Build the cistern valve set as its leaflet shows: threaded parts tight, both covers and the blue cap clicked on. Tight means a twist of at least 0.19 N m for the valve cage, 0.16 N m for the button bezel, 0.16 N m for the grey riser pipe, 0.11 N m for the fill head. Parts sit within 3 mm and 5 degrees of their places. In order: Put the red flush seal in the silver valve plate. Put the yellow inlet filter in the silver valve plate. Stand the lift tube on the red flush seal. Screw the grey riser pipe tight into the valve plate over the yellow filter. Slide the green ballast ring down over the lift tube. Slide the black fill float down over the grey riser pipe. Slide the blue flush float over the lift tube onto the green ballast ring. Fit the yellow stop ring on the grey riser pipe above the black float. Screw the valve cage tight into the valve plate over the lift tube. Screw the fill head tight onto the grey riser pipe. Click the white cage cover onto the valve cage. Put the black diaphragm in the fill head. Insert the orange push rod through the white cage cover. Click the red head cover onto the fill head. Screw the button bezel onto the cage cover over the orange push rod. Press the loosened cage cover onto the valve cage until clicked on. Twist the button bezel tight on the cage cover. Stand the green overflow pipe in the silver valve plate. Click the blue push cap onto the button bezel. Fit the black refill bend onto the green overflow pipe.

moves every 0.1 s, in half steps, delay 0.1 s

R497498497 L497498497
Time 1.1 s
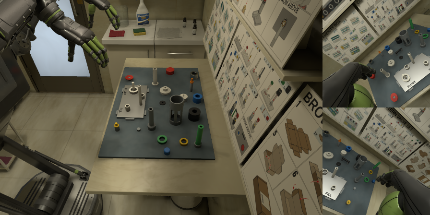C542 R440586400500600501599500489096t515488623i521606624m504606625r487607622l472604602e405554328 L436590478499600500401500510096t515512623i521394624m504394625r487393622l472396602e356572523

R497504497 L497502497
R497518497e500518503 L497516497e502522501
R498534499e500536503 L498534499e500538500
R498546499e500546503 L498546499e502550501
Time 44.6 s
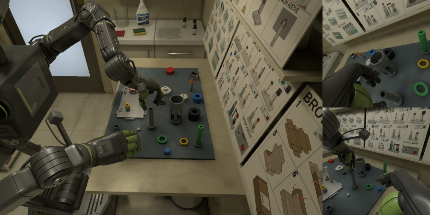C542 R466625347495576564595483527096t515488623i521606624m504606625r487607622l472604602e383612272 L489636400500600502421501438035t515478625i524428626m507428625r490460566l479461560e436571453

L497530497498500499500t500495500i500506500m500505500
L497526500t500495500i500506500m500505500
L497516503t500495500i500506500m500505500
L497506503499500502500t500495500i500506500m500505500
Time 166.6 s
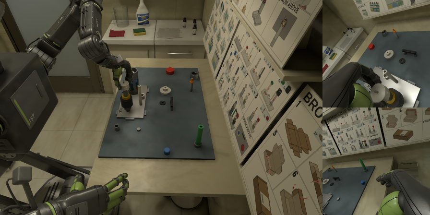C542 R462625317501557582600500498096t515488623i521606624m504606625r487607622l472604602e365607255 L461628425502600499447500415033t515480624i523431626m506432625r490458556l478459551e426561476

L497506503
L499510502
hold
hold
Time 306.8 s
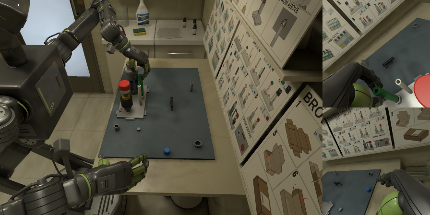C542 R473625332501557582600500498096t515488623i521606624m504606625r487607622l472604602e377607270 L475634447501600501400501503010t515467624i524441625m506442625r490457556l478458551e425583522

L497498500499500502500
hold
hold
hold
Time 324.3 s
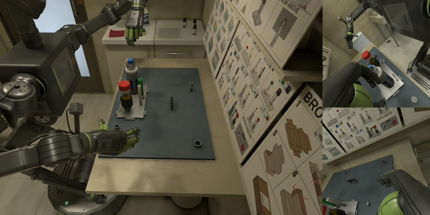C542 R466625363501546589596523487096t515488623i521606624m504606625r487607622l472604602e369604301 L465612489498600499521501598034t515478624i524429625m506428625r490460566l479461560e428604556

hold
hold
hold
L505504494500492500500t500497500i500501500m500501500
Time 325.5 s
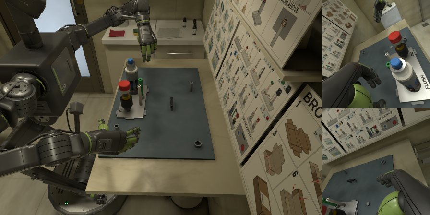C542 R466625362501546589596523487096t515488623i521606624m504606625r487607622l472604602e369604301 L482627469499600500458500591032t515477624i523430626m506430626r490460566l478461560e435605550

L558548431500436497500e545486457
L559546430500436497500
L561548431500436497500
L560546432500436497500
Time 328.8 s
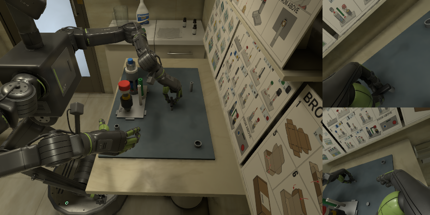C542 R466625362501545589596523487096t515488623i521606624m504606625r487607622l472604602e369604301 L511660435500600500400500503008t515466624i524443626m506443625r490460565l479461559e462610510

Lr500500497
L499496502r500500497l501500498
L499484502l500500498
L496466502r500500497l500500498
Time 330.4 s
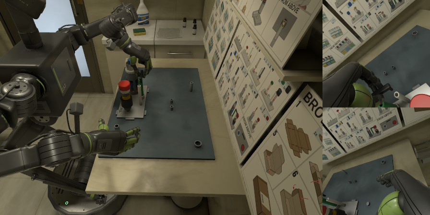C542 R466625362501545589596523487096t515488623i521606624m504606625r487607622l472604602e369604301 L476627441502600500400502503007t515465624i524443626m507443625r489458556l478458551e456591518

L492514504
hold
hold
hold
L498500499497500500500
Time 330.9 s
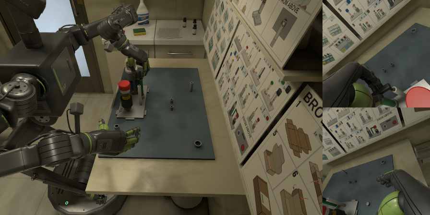C542 R466625362501545589596523487096t515488623i521606624m504606625r487607622l472604602e369604301 L475629441501600501400501503007t515465624i524443626m507443625r489458556l478458551e456591519

L498502499496500499500
L499502502
L499502502497498497500
hold
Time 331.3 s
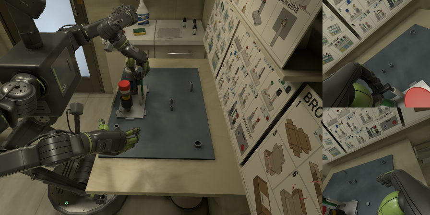C542 R466625362501545589596523487096t515488623i521606624m504606625r487607622l472604602e369604301 L475629441501600498400501502007t515465624i524443626m507443625r489458556l478458551e457592519

hold
hold
L499500502
L499502502
L497508503
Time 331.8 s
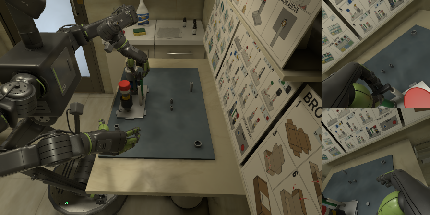C542 R466625362501545589596523487096t515488623i521606624m504606625r487607622l472604602e369604301 L475630441502600498400502502007t515465624i524443626m507443625r489458556l478458551e457593519

L497510503498500499500
L499506502
L499502502
hold
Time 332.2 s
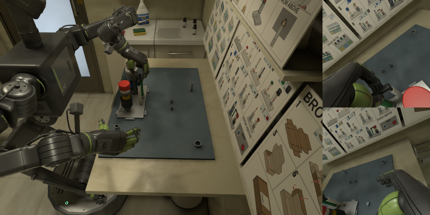C542 R466625362501545589596523487096t515488623i521606624m504606625r487607622l472604602e369604301 L475632441503600497400503502007t515465624i524443626m507443625r489458556l478458551e457594519

hold
L497506503
L497514503
L499516502
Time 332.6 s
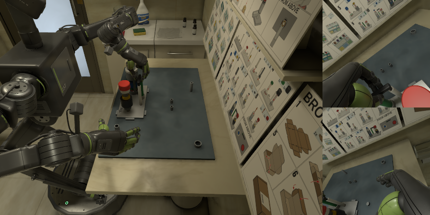C542 R466625362501545589596523487096t515488623i521606624m504606625r487607622l472604602e369604301 L475633441503600497400503502007t515465624i524443626m507443625r489458556l478458551e457595519

L499512502e500500500
hold
hold
L499498502500498500500t501489497i499507497m499505498
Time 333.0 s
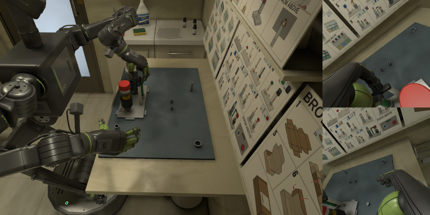C542 R466625362501545589596523487096t515488623i521606624m504606625r487607622l472604602e369604301 L475635441503600497400503502007t515465624i524443626m507443625r489458556l478458551e457595520

Lt500496499i500502499m500502499
Lt500501500i500499500m500499500
L499494502500502500500t500503500i500497500m500497500
L499482502t500505500i500495500m500495500
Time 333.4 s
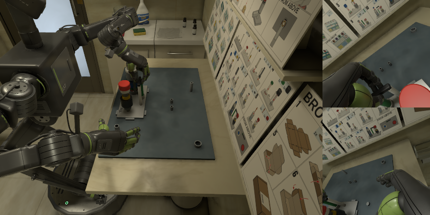C542 R466625362501545589596523487096t515488623i521606624m504606625r487607622l472604602e369604301 L475635441503600497400503501011t515467624i524441626m507441625r489458556l478458551e457594519

L500466503t500517500i500483500m500483500r500500503l501502502
L499444502t500514500i499483500r500501504l500501503
L497424503t500510500i499488500r500502507l501502506e484446500
L501412511i500496499r500500504e472432509
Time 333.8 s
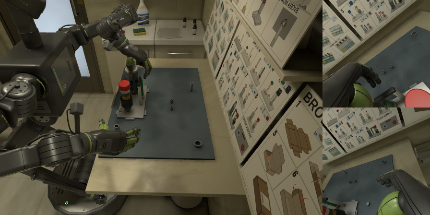C542 R466625362501545589596523487096t515488623i521606624m504606625r487607622l472604602e369604301 L475624441502600497400503502041t515481625i523425626m507425625r490459560l478460554e455587519

L508410522r500500504l500500502e472446516
L514420540l500500502e473470527
L523432554r500500502
L525452561r500500502l501501503
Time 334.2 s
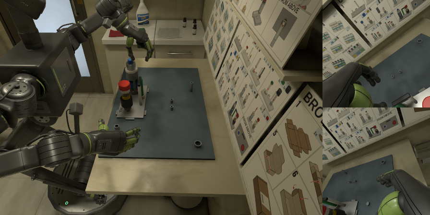C542 R466625362501545589596523487096t515488623i521606624m504606625r487607622l472604602e369604301 L478606448502600498400502502043t515482625i524424625m507424625r490459564l478461558e449580525

L523468557l501500501
L517480542r500501501l501500501
L511488527
L504494514
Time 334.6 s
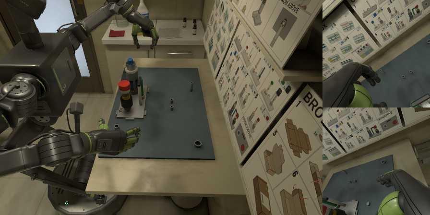C542 R466625362501545589596523487096t515488623i521606624m504606625r487607622l472604602e369604301 L482601458502600498400502502043t515482625i524424625m507424625r490459566l479461559e445581531

L501498506
hold
hold
hold
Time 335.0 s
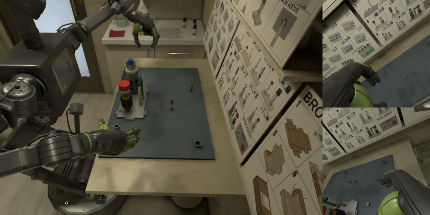C542 R466625362501545589596523487096t515488623i521606624m504606625r487607622l472604602e369604301 L483601458502600498400502502043t515482625i524424625m507424625r490460566l479461559e445581531

hold
hold
hold
hold
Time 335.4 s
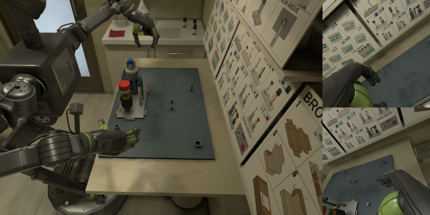C542 R466625362501545589596523487096t515488623i521606624m504606625r487607622l472604602e369604301 L483601458502600498400502501043t515482625i524424625m507424625r490460566l479461559e445581531

done
